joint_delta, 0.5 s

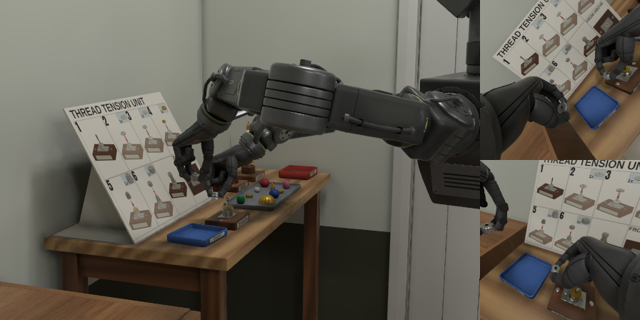R joints 83 9 -88 86 55 -48 87, 543 179 80, -12 55 -83, 98 22 1, 5, tips 13 27 104, 13 51 105, 6 37 53, -8 35 48, -18 35 43. L joints 128 71 -122 118 75 -62 50, 507 297 139, 0 0 -100, -100 2 0, 13, tips 13 -27 104, 20 -54 105, 5 -53 104, -8 -36 47, -18 -35 43. Torso joints 647. Base. Camera -281 1354 409, 54 -83 -18, -84 -54 0

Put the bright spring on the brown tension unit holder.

R517607496578543504462495t501511497i502489497m500500500r500500500l500500500 L503500501499504498497487t502485495i498509497m500507497r500501500l500500500 T498 B500500500
